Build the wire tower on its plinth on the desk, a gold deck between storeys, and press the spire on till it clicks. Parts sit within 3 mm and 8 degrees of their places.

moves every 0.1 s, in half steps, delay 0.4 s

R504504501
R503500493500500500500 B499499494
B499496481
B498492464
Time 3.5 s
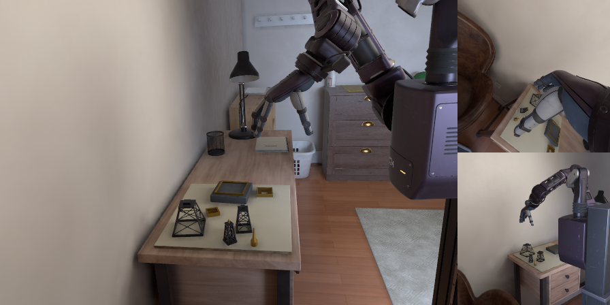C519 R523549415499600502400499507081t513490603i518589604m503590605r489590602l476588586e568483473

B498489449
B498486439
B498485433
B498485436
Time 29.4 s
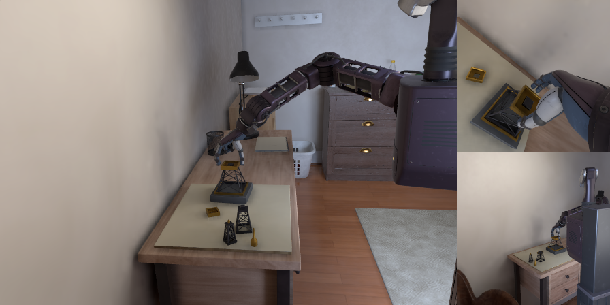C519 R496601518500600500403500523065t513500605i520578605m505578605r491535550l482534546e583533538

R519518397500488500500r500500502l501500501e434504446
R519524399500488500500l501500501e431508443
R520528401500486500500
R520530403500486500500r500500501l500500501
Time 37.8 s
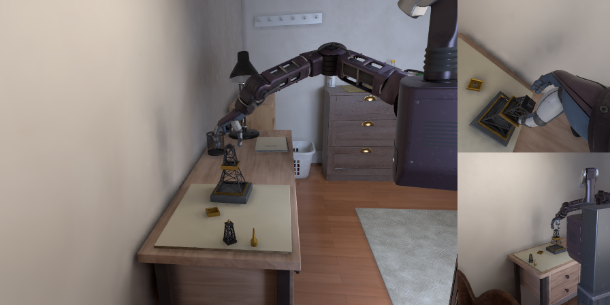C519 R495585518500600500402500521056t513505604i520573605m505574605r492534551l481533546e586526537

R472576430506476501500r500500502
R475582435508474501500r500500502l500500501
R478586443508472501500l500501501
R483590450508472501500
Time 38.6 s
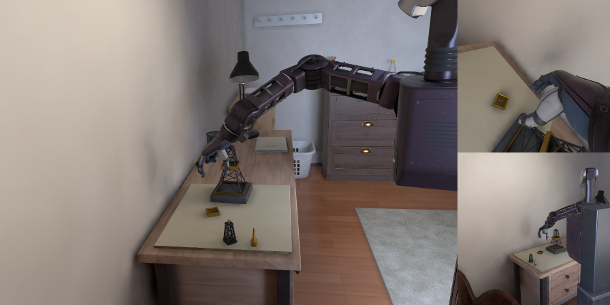C519 R483603494500600507400500497056t513505604i520573605m505574605r492534555l482532550e568533525

R510540496504482501500
R510520498e479544471
R510508500502496502500e483534474
Re481530473
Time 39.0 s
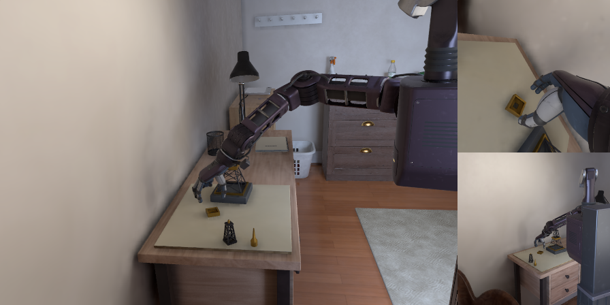C519 R480619488498599512402500479056t513505604i520573605m505574605r492534556l482533550e563544520

hold
hold
hold
hold
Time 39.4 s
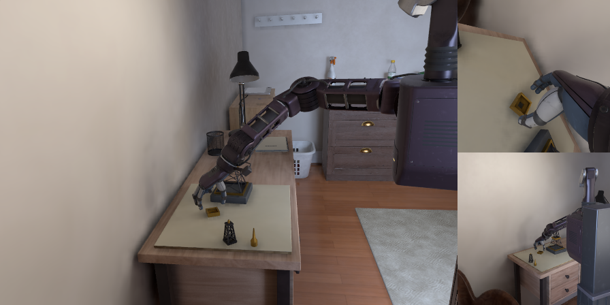C519 R480623488496599513404500472056t513505604i520573605m505574605r492534556l482533550e562549520

hold
R509500503
hold
hold
R508502501
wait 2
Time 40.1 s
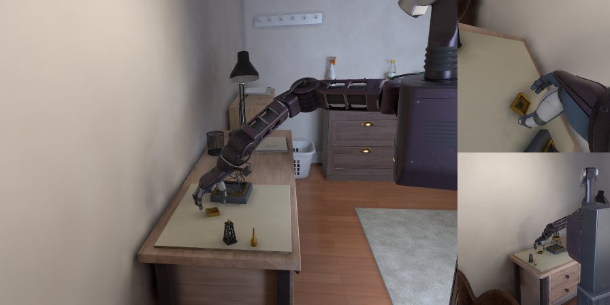C519 R480623488496599514404500472056t513505604i520573605m505574605r492534556l482533550e563550520

R512516498t500503500i500499500m500499500
R512530498500500498500t500509500i500496500m500496499r500500499l501500499
R512534500t500504500i500499500m500498500r500500499l501500500
R510526500t500510500i500495500m500494500r500500498l500500499
R510516500t500497500i500499500m500499500r500500501l500500501
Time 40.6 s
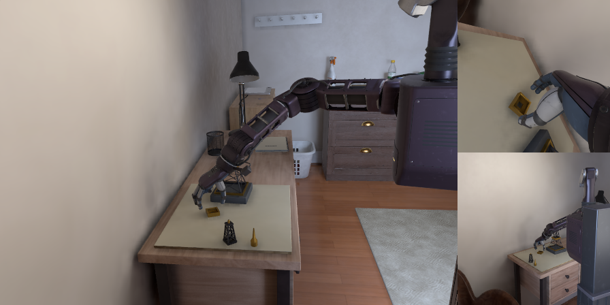C519 R480623488496599513404500472056t513505604i520573605m505574605r492534556l482533550e563550520

Rt500497500r500500501
Ri500501500
hold
Ri500501500
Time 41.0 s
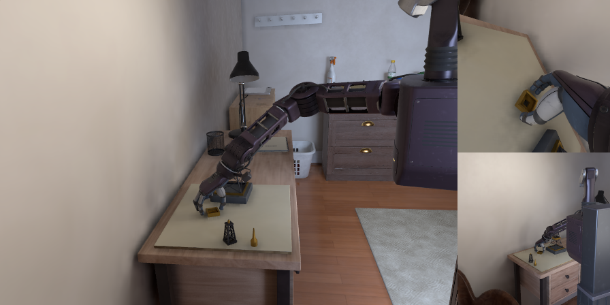C519 R480628488497599513404501472047t513511605i520571605m505571605r492534555l482533549e562553519

Rt500505500i500495500m500495500
hold
hold
Rt500504500i500495500m500495500
Rt500504500i500495500m500495500
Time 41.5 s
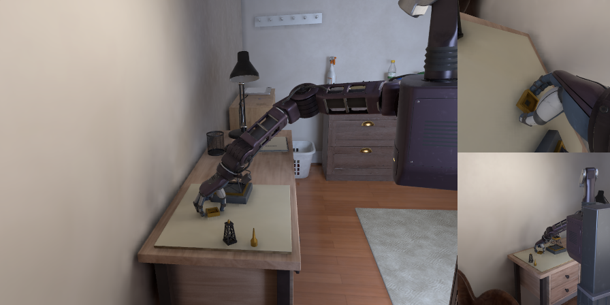C519 R480629488497599513404501472049t513508605i520570605m505570605r492534556l482533550e562554519

Rt500504500i500495500
Rt500499500i500494500m500495500
Rt500501500i500499500m500499500
Rt500509499i500496499m500497499r500500499l500500499
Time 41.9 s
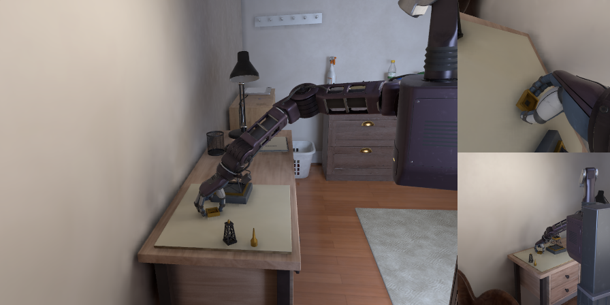C519 R480629488497599513404501472039t513513605i520565606m505565605r492534556l482533550e562554519

Rt501517496i499494498m500496498r500500497l500500498
Rt502521495i499492498m500493497l501500498
Rt502518496m500492498l501500498
R512496498t501518496i499490498m500490497r500500498l501500498
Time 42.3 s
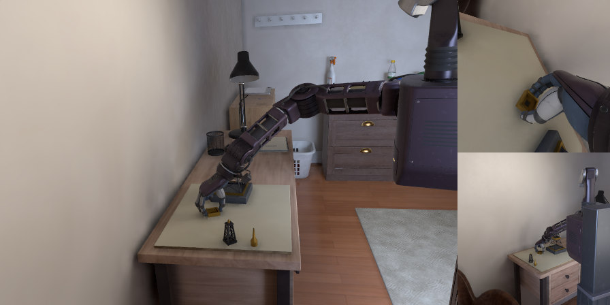C519 R480629488497599513404501472035t513514605i520561606m505561605r492534556l482533550e562554519

R510488498r500500498
R510470500500504502500r500500498l500500498
R511452502500508502500
R511432504502512500500r500500498l500500498
R512414508502516500500
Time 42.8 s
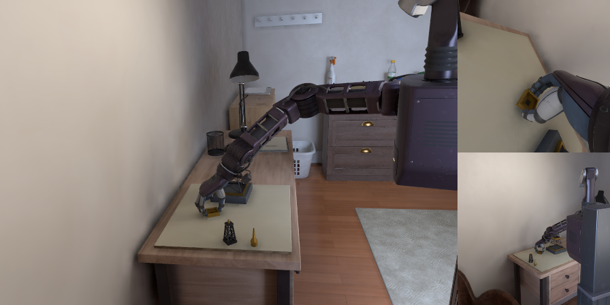C519 R480629488497599513404501472032t513516604i520561605m505561605r492534553l483533547e562554519

R515402516500520500500
R520396525500522500500r500501498l500501499e496446487
R524400536500522500500e500450490
R528404546500522500500e505452493
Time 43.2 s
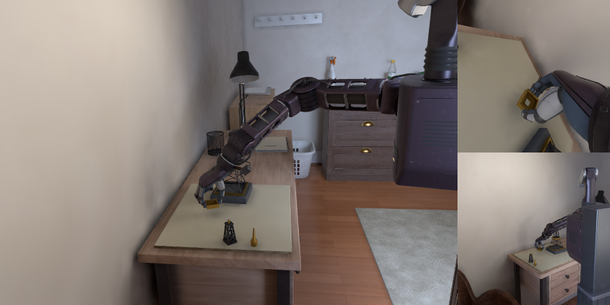C519 R480620488497599513403500476032t513516604i520561605m505561605r492534551l482533546e563548520

R532412555500520500500
R535418565500520500500t502518496r500501499l500501499
R539428574502522500500
R542436582502522500500
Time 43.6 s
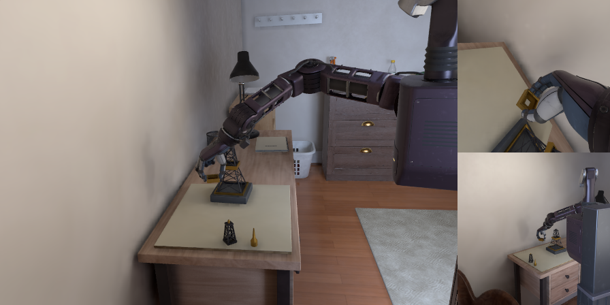C519 R483600493499599514400500490032t513516604i520561605m505561605r492534548l482534544e567534524

R542456578500520500500
R538484567500520500500
R528510548500520498500
R517524526502516498500
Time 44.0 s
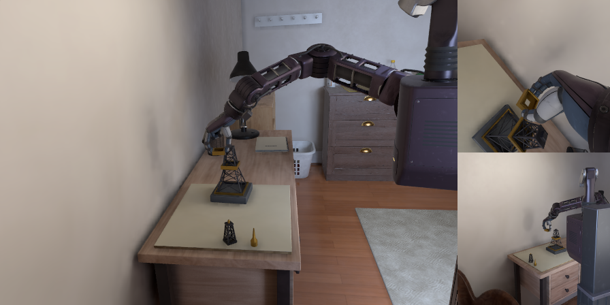C519 R488583505500599514400500505032t513516604i520561605m505561605r492535548l482535543e577525530

R508522509502510500500
R506512501
R506504501
hold
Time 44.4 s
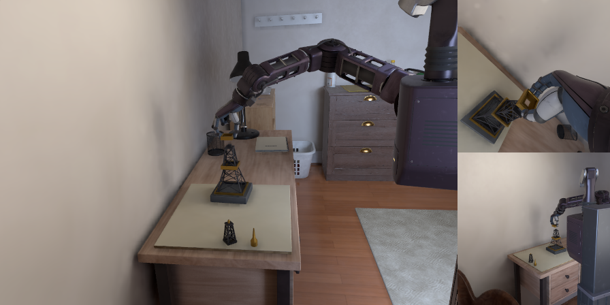C519 R495578518503599513402500519032t513516604i520561605m505561605r492535547l482535543e584523535

hold
hold
hold
R506502501500502500500
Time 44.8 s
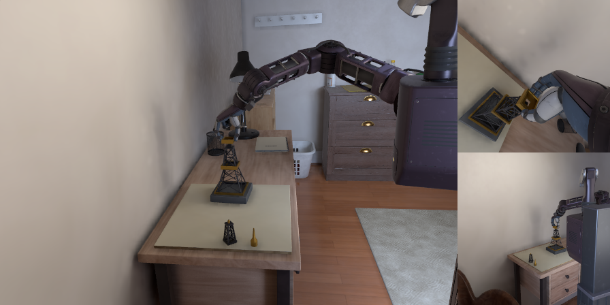C519 R495581519503599514403500523032t513516604i520561605m505561605r492535547l482535543e584524535

hold
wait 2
R507504503500498500500
R507508503500494500500
R507512505500492500500
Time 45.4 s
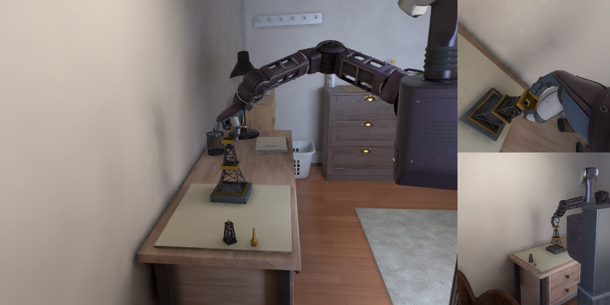C519 R495581519504599514403500524032t513516604i520561605m505561605r492535547l482535543e584524535

R507512503
R507512503
R506512501
R506510501
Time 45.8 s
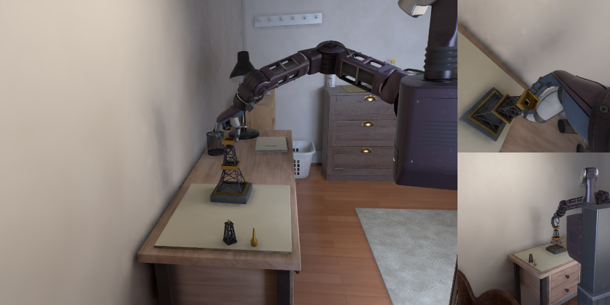C519 R495582519503599514402500521032t513516604i520561605m505561605r492535547l482535543e584524536

R506514501
R505510503t500518496r499501499
R507508503
R507506503
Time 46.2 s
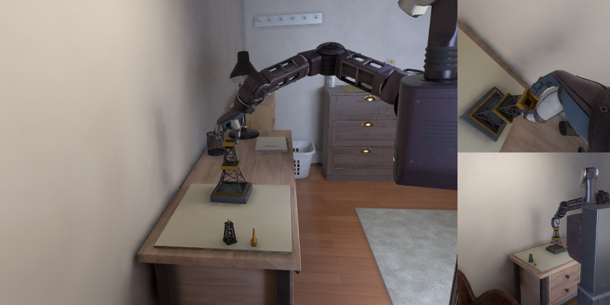C519 R495584519503599514402500520032t513516604i520561605m505561605r492535547l482535543e584525536

hold
hold
Rt500509498i500495499m500495499
R507504503t501500500i500500501m500499500
Rt500498500i500502500m500502500
